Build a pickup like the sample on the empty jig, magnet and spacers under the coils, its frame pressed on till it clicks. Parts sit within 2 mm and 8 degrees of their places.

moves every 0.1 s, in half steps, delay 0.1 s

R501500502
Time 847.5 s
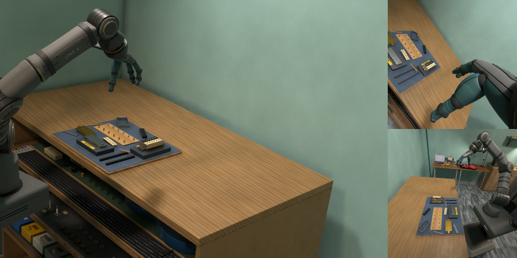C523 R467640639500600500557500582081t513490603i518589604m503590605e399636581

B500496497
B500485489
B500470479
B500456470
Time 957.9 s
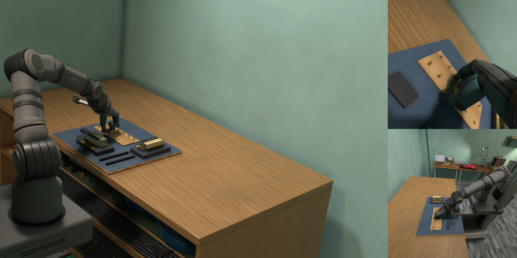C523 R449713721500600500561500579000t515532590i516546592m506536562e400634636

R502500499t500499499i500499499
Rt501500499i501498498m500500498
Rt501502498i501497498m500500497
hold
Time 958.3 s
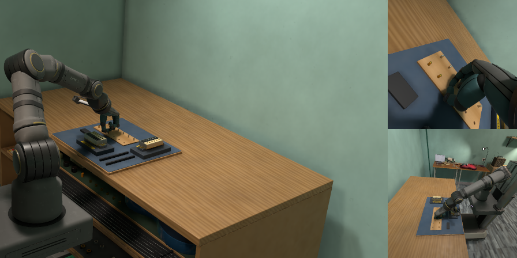C523 R449713721500600500561500579000t515532590i516545591m506536561e400634636

Rt500503499m500500498
Rm500500498
R500498500
R500494500
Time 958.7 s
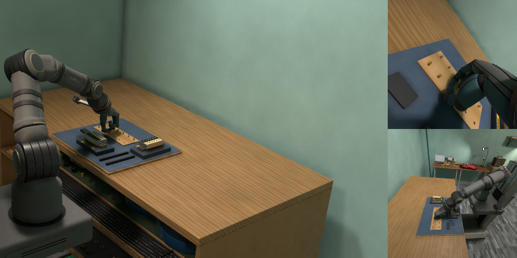C523 R449713721500600500561500579000t515532590i516545592m506536559e400634636

R502490499
R502486499
R503478495
R501466489
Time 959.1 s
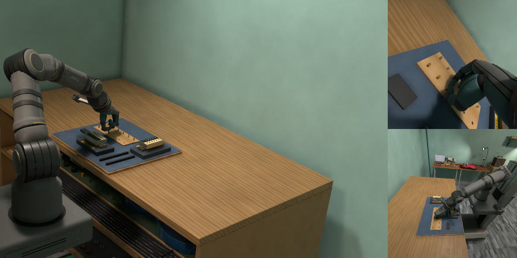C523 R449711721500600500561500579000t515532590i516545592m506536558e400634636

R499456473
R494452454e487468452
R491456434
R489464420
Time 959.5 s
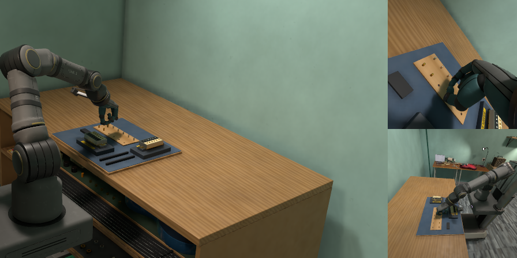C523 R448703715500600500561500579000t515532590i516545592m506536558e399629630

R489474414
R489486414
R490498422
R491510436
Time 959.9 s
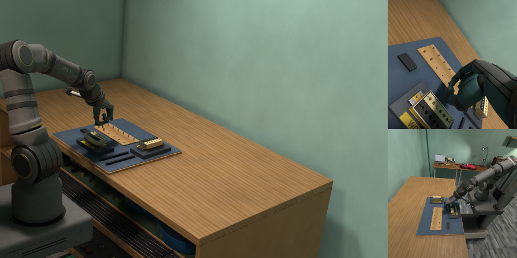C523 R445699700500600501561499579000t515532590i516545592m506536558e398622615

R495516458
R500516477
R502510493
hold
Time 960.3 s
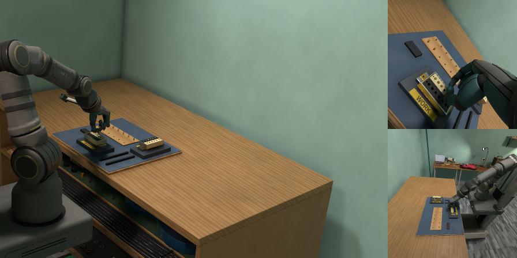C523 R444702692500600500561500579000t515532590i516545592m506536558e397620608

hold
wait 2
R500502500
R501504502
R501506502
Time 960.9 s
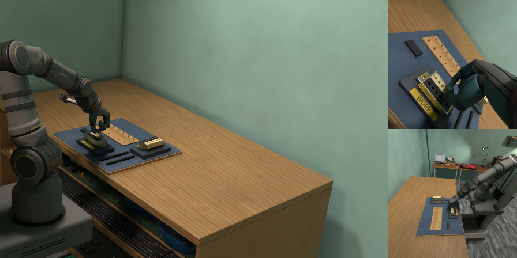C523 R444702693500600500561500579000t515532590i516545592m506536558e397620608

R502508501
R502510499
R501510498
R501508498
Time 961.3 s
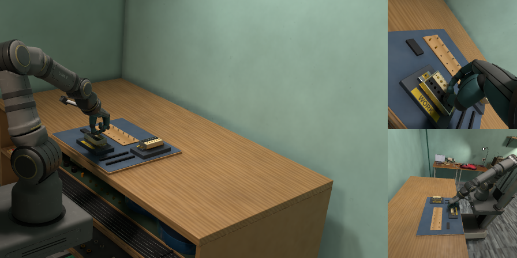C523 R444704693500600500561500579000t515532590i516545592m506536558e397620609

hold
R502502499
hold
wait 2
Rt500501499i500499499
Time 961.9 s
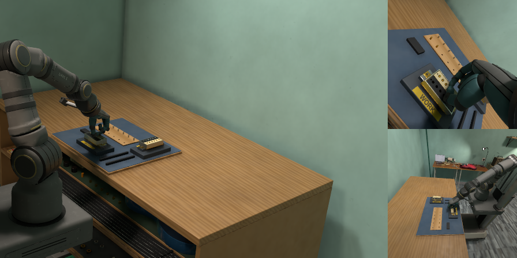C523 R444705693500600500561500579000t515532590i516545592m506536558e397620610

R502496499t500501500i500499500
R502492499t500499500i500501500
R501488504t500498500i500502500
R501484529t500497500i500503500
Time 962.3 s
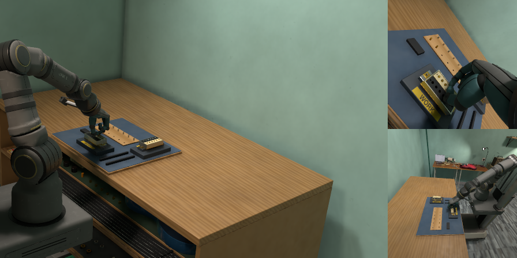C523 R444704693500600500561500579000t515532590i516545592m506536558e397620610

R501482558i499504500m500500502
R501488591m500500503
R500502610m500500503
R500518618
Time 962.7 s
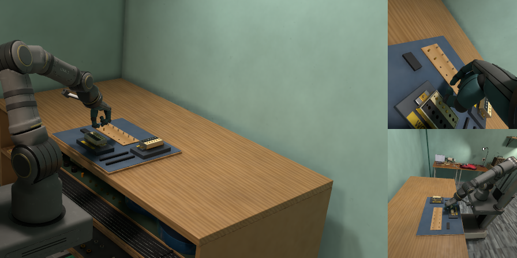C523 R444701705500600499561500579001t515529590i515549592m506536560e397622616

R501530612m500500502
R500540587
R501546560
R502542531
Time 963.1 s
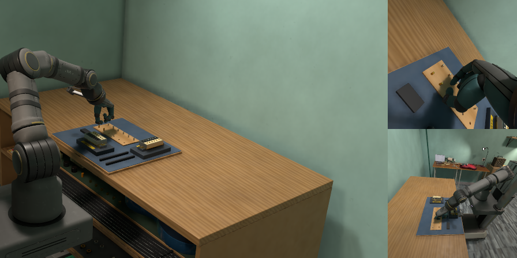C523 R444708724500600499561501579001t515529590i515550592m506536562e397633634

R501532512
R501518502
hold
hold
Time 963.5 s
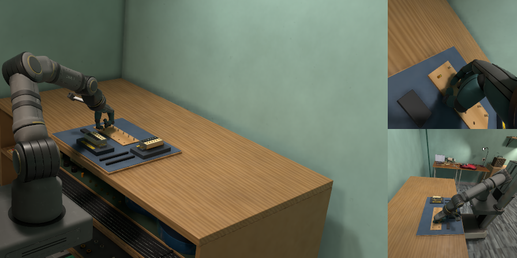C523 R444713727500600500561500579001t515529590i515550592m506536562e398637639

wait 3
Rt500505500i500495500
R503498497
Ri501495500
Rt500503500i501496499
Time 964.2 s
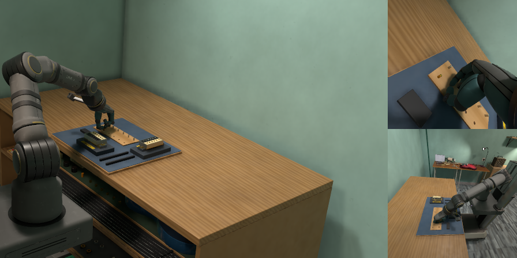C523 R444713726500600500561500579000t515532590i515547592m506536562e398637639

Rt500500499i500498499m500501499
Rt500501498i500498498m500500498
Rt500502498i500497498m500500497
Rt501503499
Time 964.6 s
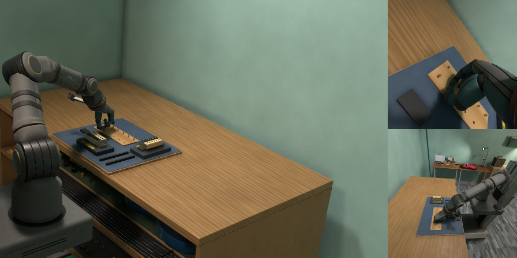C523 R444713726500600500561500579000t514532590i516545592m506537561e398637638

Rm500500498
hold
Rm500500498
R502498499
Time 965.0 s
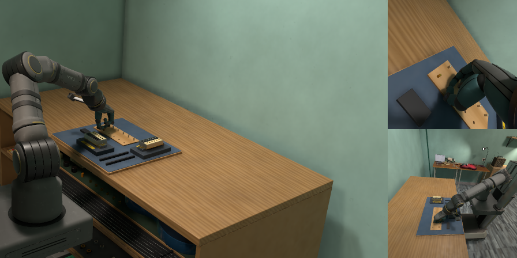C523 R444713726500600500561500579000t515532591i516545592m506536559e398637638

R502496499
R502492499
R502486499e493502498
R501478496
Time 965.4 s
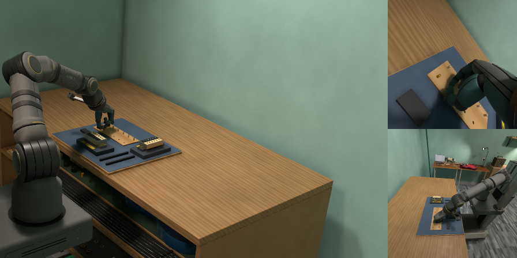C523 R444713726500600500561500579000t515532591i516545592m506536557e398637638

R501468489
R502460475
R505456455
R506460436
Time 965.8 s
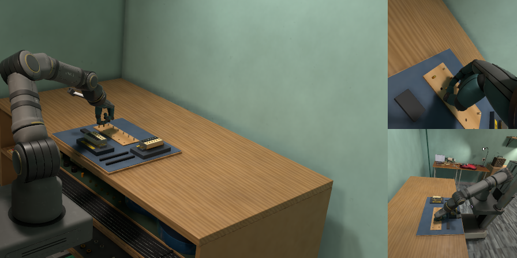C523 R444707724500600500561500579000t515532591i516545592m506536557e397634636

R507466424
R506474415
R506480414
R506488414
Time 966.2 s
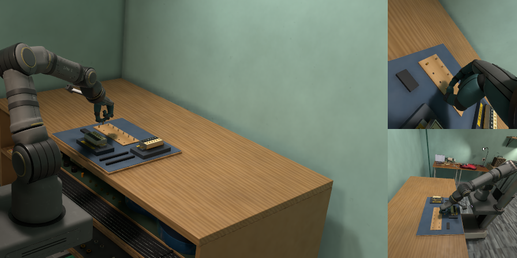C523 R445700711500600501561499579000t515532591i516545592m506536557e397626623

R507494417
R507504426
R505512441
R504516460
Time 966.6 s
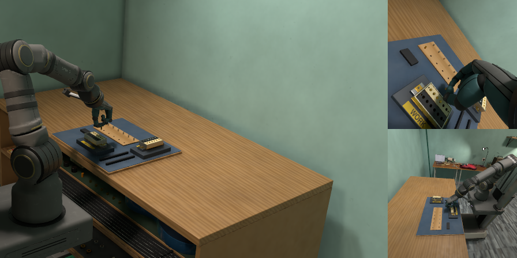C523 R445699696500600501561499579000t515532591i516545592m506536557e399620610

R503514481
R502510493
hold
R502500499
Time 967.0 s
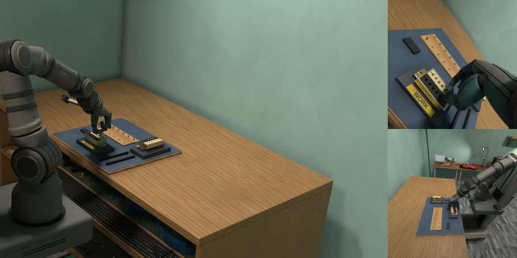C523 R446702691500600500561500579000t515532591i516545592m506536557e399619607

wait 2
R502500499
R504502499
R503504497
R503506497
R502508499
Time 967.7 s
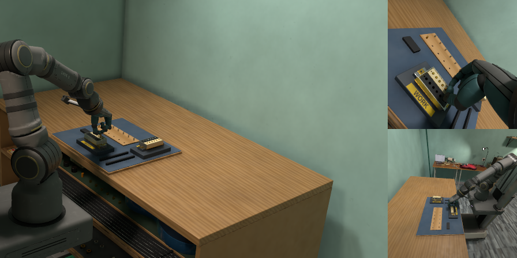C523 R446703690500600500561500579000t515532591i516545592m506536557e399619607

R502510499
R501512502
hold
hold
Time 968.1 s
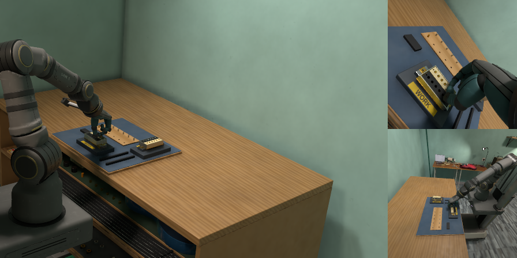C523 R446705691500600500561500579000t515532591i516545592m506536557e399619608

hold
Ri500498500
R502496499t500501500i500499500
R502492499t500499500i500501500
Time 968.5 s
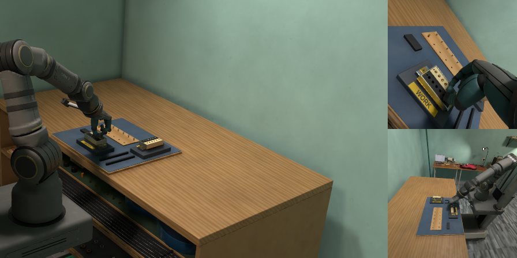C523 R446705691500600500561500579000t515532591i516545592m506536557e399619608

R501488502t500498500i500502499
R498484523t500497500i500503500
R493482552i500504500m500500502
R489486582m500500503
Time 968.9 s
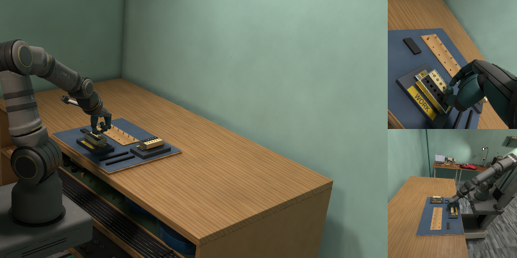C523 R445702693500600500561500579000t515530591i516547592m506536557e399619608

R485496599m500500504
R482506610
R481516615
R482524610e486564589
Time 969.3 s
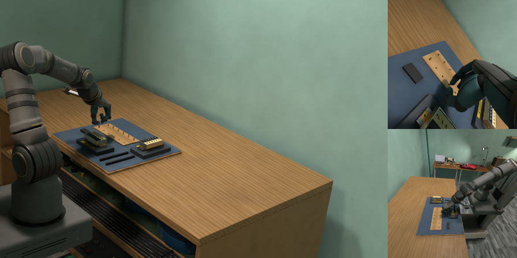C523 R442702712500600499561500579001t515529591i516550592m506536561e397625622

R483530600
R486536578
R492538554m499500501
R495536528
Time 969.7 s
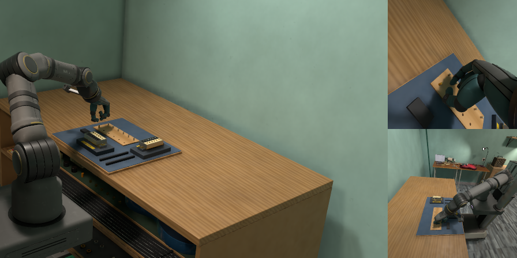C523 R439708729500600499561501579001t515529591i516550592m506536562e395637637

R499530511
R501518502
hold
hold
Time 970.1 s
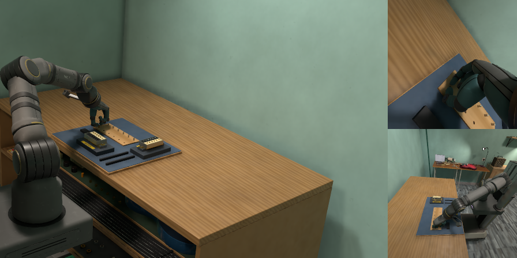C523 R439713732500600500561500579001t515529591i516550592m505536563e396641641

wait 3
Rt500505500i500495500
hold
Rt500505500i500495500
Rt500504499i501495499
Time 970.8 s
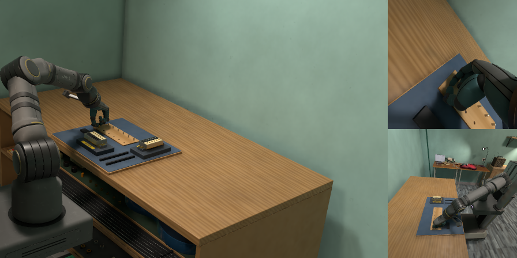C523 R439713732500600500561500579000t515532591i516547592m505536562e396641641

Rt500501498i500498498m500500499
Ri500497498m500500498
Rm500500497
hold
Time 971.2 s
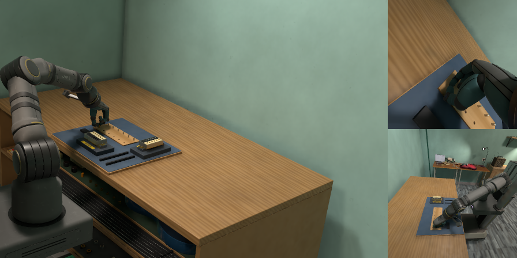C523 R438713732500600500561500579000t515532591i516546592m505536561e396641641

Ri500498499m500500498
hold
R502496499
R502494499m500501498
R502490499
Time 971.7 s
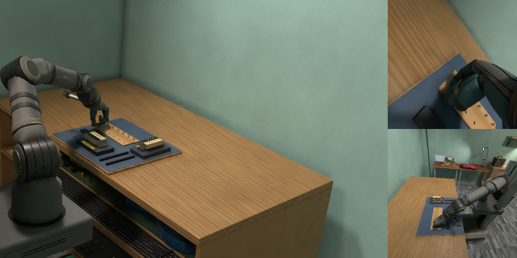C523 R439713732500600500561500579000t515532590i516545592m505536559e396641641

R501486498
R502478493
R506466482
R509456464
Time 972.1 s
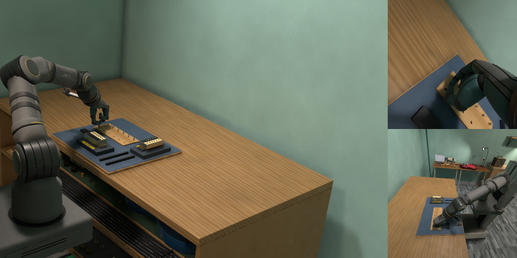C523 R439711732500600500561500579000t515532590i516545592m505537557e396640640

R516454442
R519460423
R521468409
R521476401
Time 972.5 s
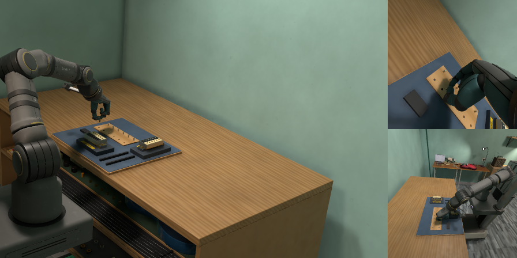C523 R441703722500600501561499579000t515532590i516545592m505537557e396632631

R523482399
R523488399e511460418
R522494403
R520504412
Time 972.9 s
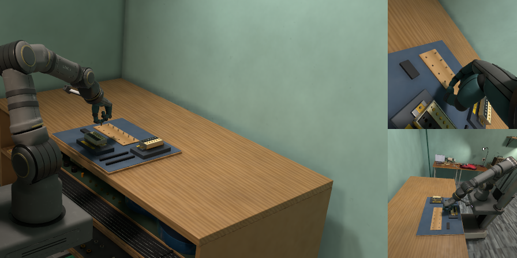C523 R444699704500600501561499579000t515532590i516545592m505537557e399622616

R516512429
R512516451
R508514475
R504510491
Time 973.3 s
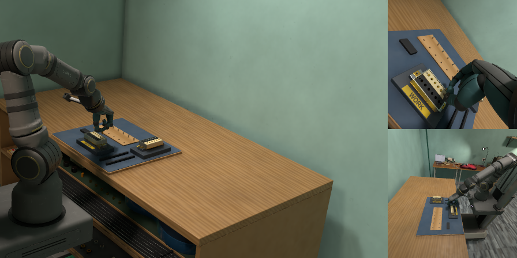C523 R447701690500600500561500579000t515532590i516545592m505537557e400618606

hold
hold
hold
hold
R502502501
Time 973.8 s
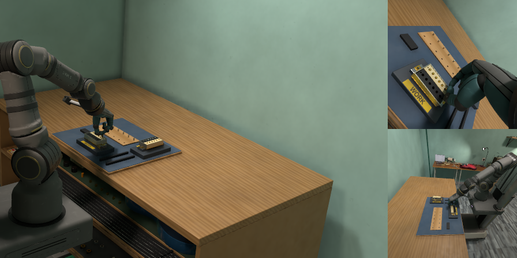C523 R447702689500600500561500579000t515532590i516545592m505537557e400618605

R502506501
R502508499
R502508499
R500510500
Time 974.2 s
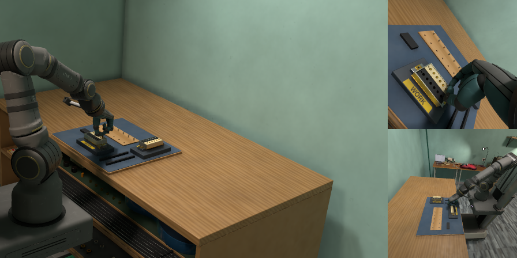C523 R447703689500600500561500579000t515532590i516545592m505537557e401619606

R500512500
R500510500
hold
hold
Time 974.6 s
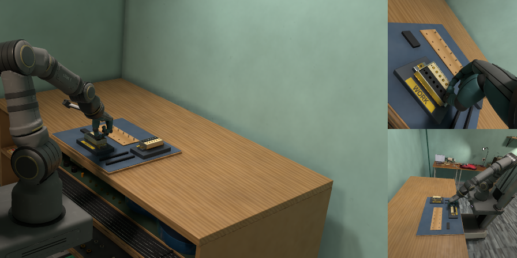C523 R447705689500600500561500579000t515532590i516545592m505537557e401619607

hold
R502498499
R502496499t500501500i500499500
R502492499t500499500i500501500
R505488503t500498500i500502500
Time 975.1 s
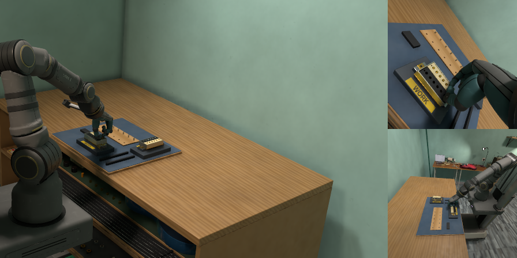C523 R447705689500600500561500579000t515532590i516545592m505537557e401619607

R511484520t500497500i500503500
R519482540i499504500m500500502
R530488565
R536496581
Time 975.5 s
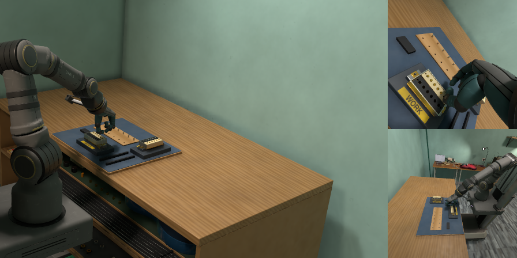C523 R449702694500600500561500579001t515529590i515549592m505537558e402619609

R541506592m500500502
R544514594
R540522589m500500502
R536528579m500500502
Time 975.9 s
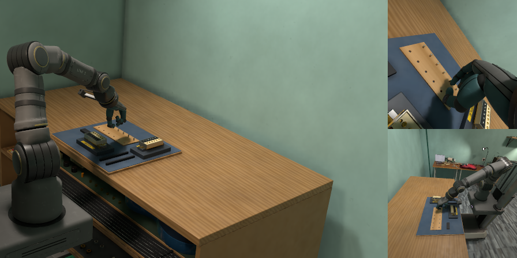C523 R457703711500600499561501579002t515529590i515550592m505537560e405624625

R526534559
R519538540
R511536520m500500501
R506530509
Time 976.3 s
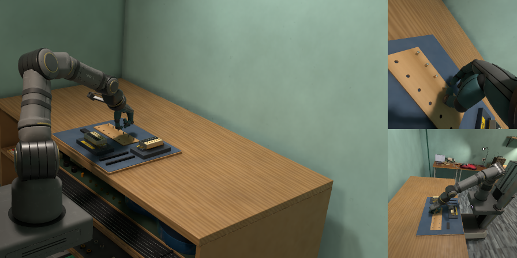C523 R461711722500600499561501579002t515529590i515550592m505537562e409633638

hold
R501506498
hold
hold
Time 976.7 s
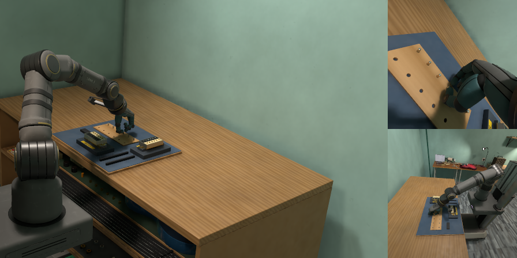C523 R461713722500600500561500579002t515529590i515550592m505537562e410634639

hold
R502500499t500502500i500497500
Rt500505500i501494500
R501500502
Rt500504500i501494499
Rt500499500i500499499
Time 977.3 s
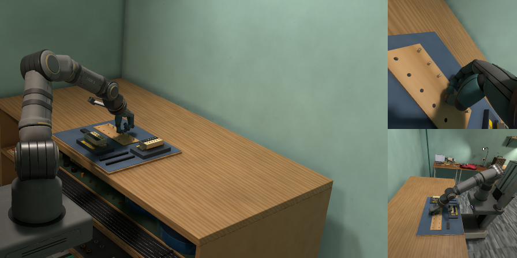C523 R461713722500600500561500579000t514532590i516546592m505537562e410634639

Rt500501499i500497498m500500499
Ri500498498m500500497
Rt501502499i501497499
Rm500500497
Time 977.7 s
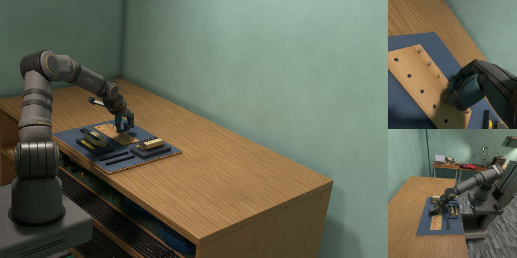C523 R461713722500600500561500579000t514532590i516545592m505537561e410634639

hold
Ri500498499
R501498498
R501494498
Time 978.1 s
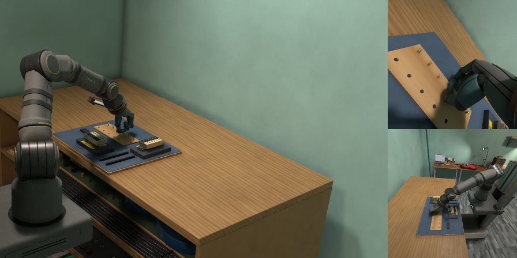C523 R461713722500600500561500579000t515532591i516544592m505537558e410634639

R502488499
R501482498
R496472493
R490462486
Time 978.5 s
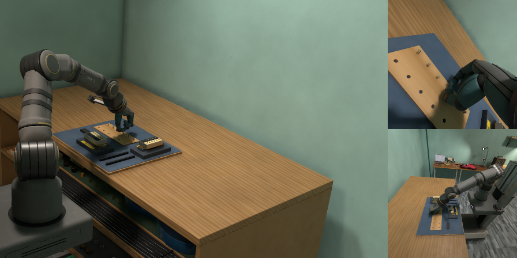C523 R461711722500600500561500579000t515532591i516544592m505537558e410633638

R476456473
R464458458
R450462445e463466439
R444470438
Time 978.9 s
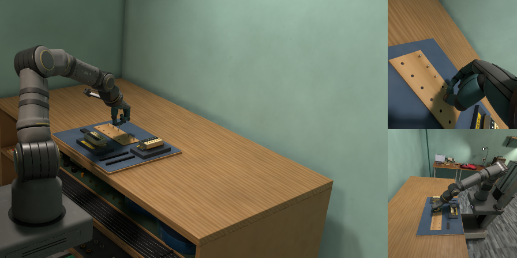C523 R457704718500600500561500579000t515532591i516544592m505537558e407628632

R441478433
R441484433
R443492434
R446498438
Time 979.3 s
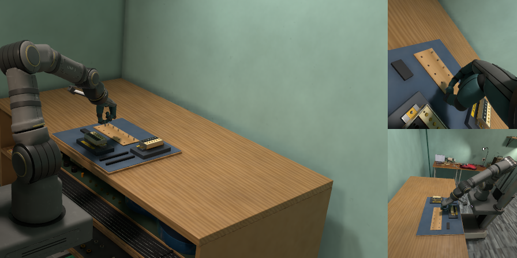C523 R446699706500600501561499579000t515532591i516544592m505537558e400622618

R455506448
R465512462
R482514478
R493512489t500503498m500500499
